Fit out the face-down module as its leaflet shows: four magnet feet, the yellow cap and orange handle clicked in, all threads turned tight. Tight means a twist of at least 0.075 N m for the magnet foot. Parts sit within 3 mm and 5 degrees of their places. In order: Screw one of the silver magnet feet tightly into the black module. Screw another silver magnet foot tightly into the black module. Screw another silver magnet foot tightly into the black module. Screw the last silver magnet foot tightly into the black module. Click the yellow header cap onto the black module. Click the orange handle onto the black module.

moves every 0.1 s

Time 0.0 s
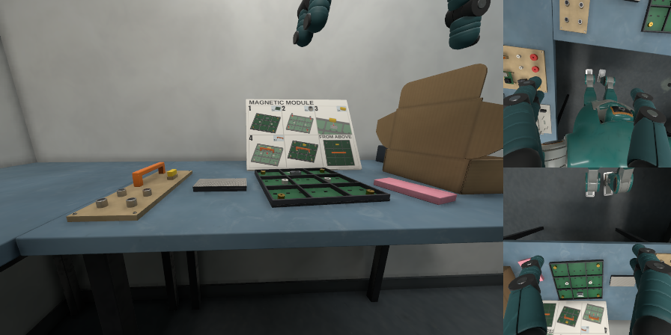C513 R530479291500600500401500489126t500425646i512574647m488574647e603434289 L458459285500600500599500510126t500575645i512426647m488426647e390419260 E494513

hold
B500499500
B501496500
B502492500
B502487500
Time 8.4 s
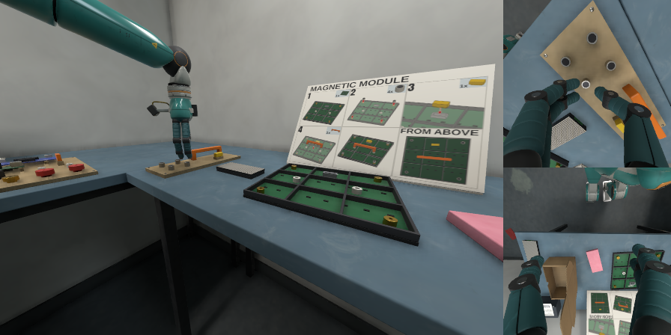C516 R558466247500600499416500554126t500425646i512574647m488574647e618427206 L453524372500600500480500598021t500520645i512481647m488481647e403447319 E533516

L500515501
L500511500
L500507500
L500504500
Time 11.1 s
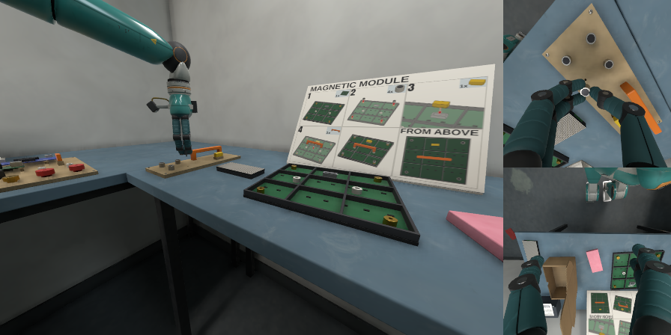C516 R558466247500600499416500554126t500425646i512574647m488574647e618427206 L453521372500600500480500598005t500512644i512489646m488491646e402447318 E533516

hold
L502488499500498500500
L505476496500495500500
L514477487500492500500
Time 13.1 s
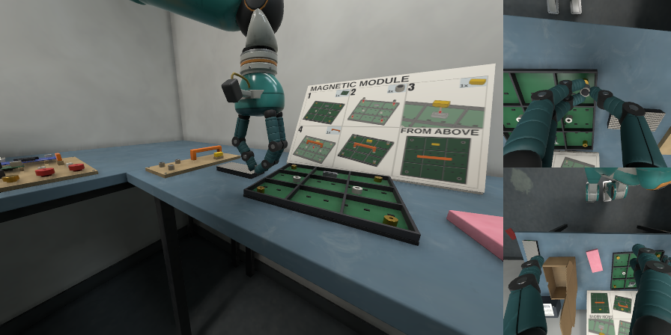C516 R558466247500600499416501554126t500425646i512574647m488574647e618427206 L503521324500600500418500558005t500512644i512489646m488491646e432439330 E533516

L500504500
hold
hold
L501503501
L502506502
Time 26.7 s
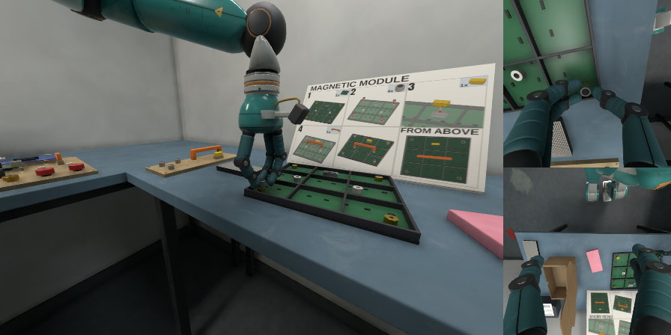C516 R558466247500600499416500554126t500425646i512574647m488574647e618427206 L505528325500600500434500425014t500516645i512484646m488484646e433448333 E533516

L501501500500444500500t500503500
L501500500500443500500m500498500e502497500
L501500500500442499500t500502501
L501500501500443499500m500499501e501496499
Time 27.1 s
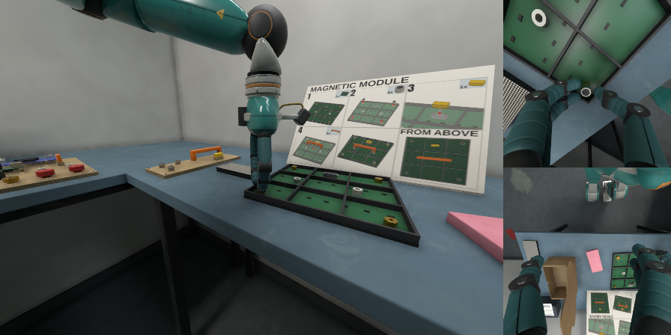C516 R558467247500600499416501554126t500425646i512574647m488574647e617427206 L505529324500600500514500401019t500519645i512483646m488483646e434447333 E533516

L501501501500443500500
L501499501500443500500
L501499500500442500500e501498500
L500500501500442499500
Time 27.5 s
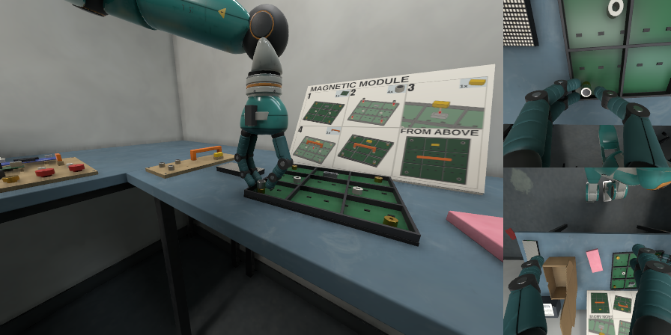C516 R558466247500600499416500554126t500425646i512574647m488574647e618427206 L506528325500600500584500446020t500519646i512483646m488482647e435446333 E533516

L501500501500443499500e500496499
L500501501500443500500
L500500501500443500500e502496499
L499500501500443500500
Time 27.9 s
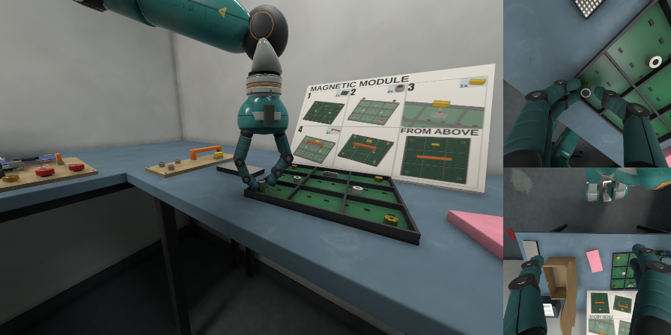C516 R558466247500600499416500554126t500425646i512574647m488574647e618427206 L506528325500600500596500528019t500519646i512483646m488482647e435445333 E533516

L499500501500443500500
L500500501500443500500e501495499
L499500501500443499500
L499499500500443499500
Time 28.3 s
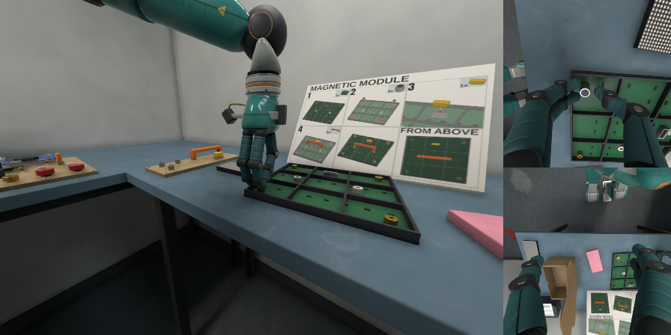C516 R558466247500600499416500554126t500425646i512574647m488574647e618427206 L505528326500600501542499591019t500519646i512483646m488482647e435443332 E533516

L499500500499443500500e500496499
L499500500499443500500
L499500500500443500500
L499500499500443500500
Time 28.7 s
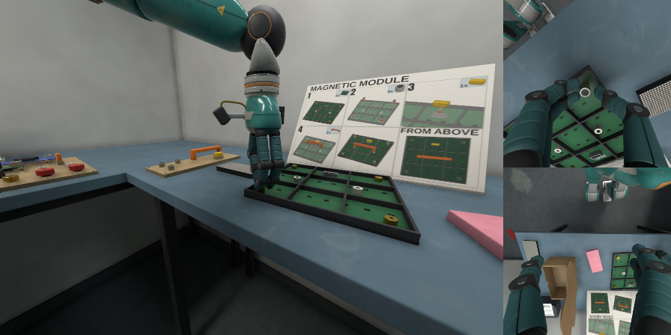C516 R558466247500600499416500554126t500425646i512574647m488574647e618427206 L505528326500600500459500591019t500519646i512483646m488482647e435442332 E533516

L499500499500443500500e501496499
L500500499500447500500
L500500499500467500500
hold
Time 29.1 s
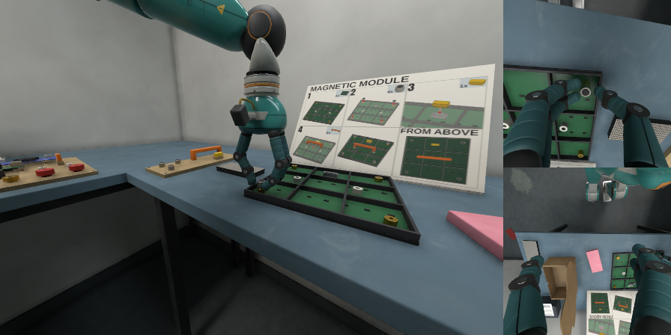C516 R558466247500600499416500554126t500425646i512574647m488574647e618427206 L505528325500600500414500551019t500519646i512483646m488482647e436441332 E533516

hold
hold
Lt500494500i500505500m500506500
hold
Lt500494500m500506500
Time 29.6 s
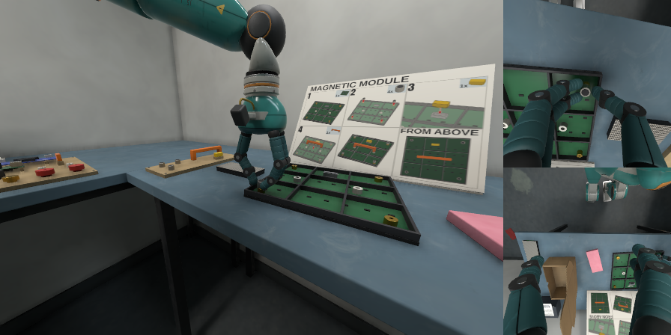C516 R558466247500600499416500554126t500425646i512574647m488574647e618427206 L505528325500600500414500551011t500514646i512486647m488487647e435441332 E533516

Lt500498499i500501500m500502499
Lt500495498i500503499m500504498
Lt500491496i500506498m500507497
L500500500500509500500t500494498i500504499m500505499
L500500500500524500500t500494498i500503499m500505499e499500500
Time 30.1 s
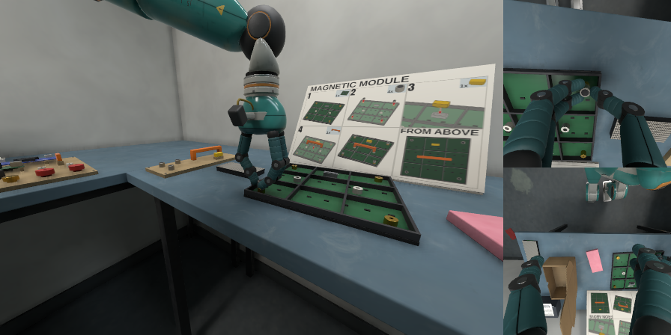C516 R558466247500600499416500554126t500425646i512574647m488574647e618427206 L505528325500600500420500560006t500512645i512489646m488488647e435442332 E533516

L501500501500539500500t500493497i500504498m500506498
L501500501500549500500i500505498e500501500
L501500501500553500500
L501500501500555500500t500492496m500506497
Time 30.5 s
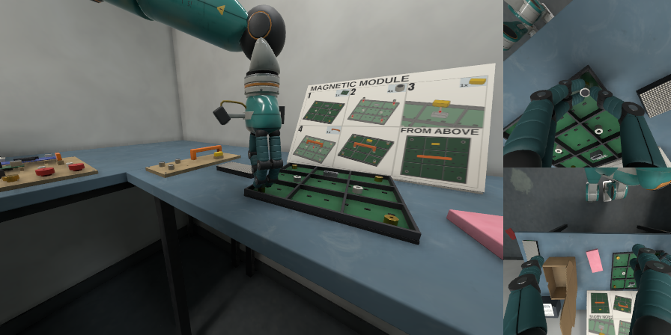C516 R558466247500600499416500554126t500425646i512574647m488574647e618427206 L505528326500600500480500598006t500512645i512489646m488489646e435442332 E533516

L501500501500555500500t500491496i500506498m500507497e501503501
L502500500501555500500
L502500499501555500500t500490496m500508497
L501500499500555501500e502502501
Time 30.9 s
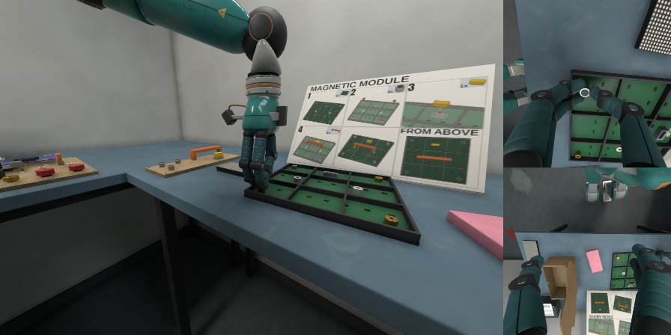C516 R558466247500600499416501554126t500425646i512574647m488574647e618427206 L506528326500600500559500581005t500511645i512489646m488489646e435444332 E533516

L501500499500555501500
L501500499500555500500
L501500499500555500500e501500500
L500500498500555500500
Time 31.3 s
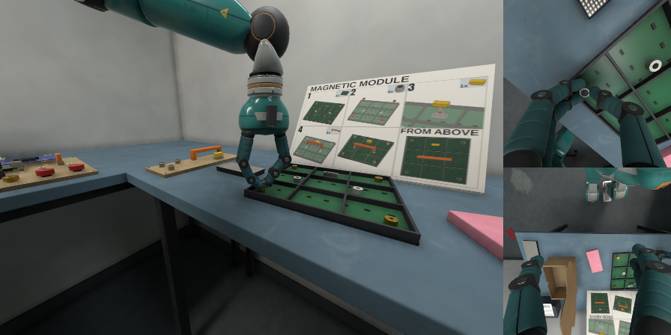C516 R558466247500600499416501554126t500425646i512574647m488574647e618427206 L506528325500600500599500512005t500511645i512489646m488489646e436445333 E533516

L500500498500555500500
L500500499500555500500t500492496
L499500499500555500500e499501500
L499500499500555500500
